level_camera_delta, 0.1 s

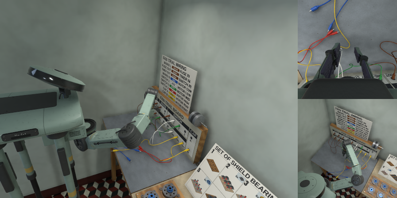R 21 719 982, -13 99 -5, -32 0 95, 41. Base. Camera 867, 3 46 89, 100 -7 0

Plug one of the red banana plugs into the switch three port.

R492507478500538500500 B500500500
